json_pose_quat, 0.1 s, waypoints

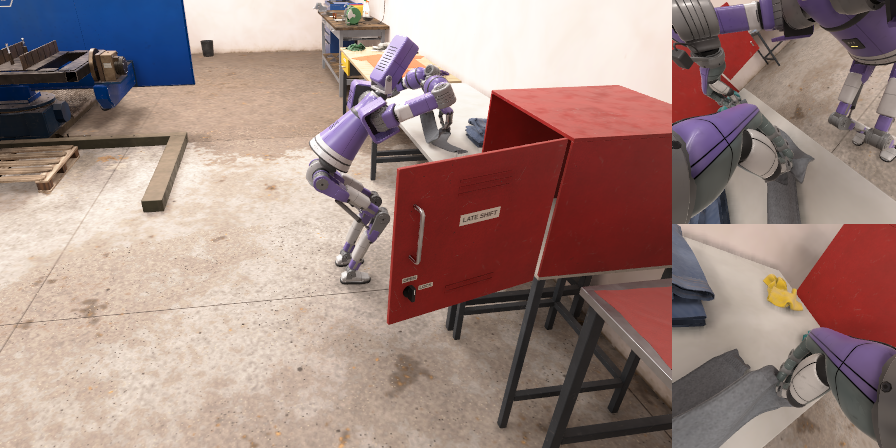R 447 -109 951, 0 0 -100, 63 -78 0, 0, tips 15 42 122, 20 57 125, 4 56 125, -12 53 122. L 437 165 951, 0 -1 -100, 33 94 0, 0, tips 15 -43 123, 21 -55 125, 4 -54 124, -12 -51 122. Base. Camera -467 -2408 1742, 13 86 -50, 99 -15 0
{"right": {"position": [0.447, -0.109, 0.951], "rotation": [0.000, -0.943, -0.333, -0.002], "gripper": 0.000, "thumb": [0.015, 0.042, 0.122], "index": [0.020, 0.057, 0.125], "middle": [0.004, 0.056, 0.125], "ring": [-0.012, 0.053, 0.122]}, "left": {"position": [0.437, 0.165, 0.951], "rotation": [0.002, 0.169, 0.986, -0.002], "gripper": 0.000, "thumb": [0.015, -0.043, 0.123], "index": [0.021, -0.055, 0.125], "middle": [0.004, -0.054, 0.124], "ring": [-0.012, -0.051, 0.122]}, "base": [0.000, 0.000, 0.000]}

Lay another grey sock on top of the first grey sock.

{"right": {"position": [0.453, -0.105, 0.931], "rotation": [0.000, -0.950, -0.313, -0.001], "thumb": [0.016, 0.053, 0.118], "index": [0.020, 0.048, 0.122], "middle": [0.005, 0.054, 0.123]}, "left": {"position": [0.459, 0.172, 0.931], "rotation": [0.000, 0.176, 0.984, -0.001], "gripper": 0.001, "thumb": [0.017, -0.055, 0.118], "index": [0.020, -0.045, 0.121], "middle": [0.004, -0.053, 0.123], "ring": [-0.012, -0.052, 0.122]}}
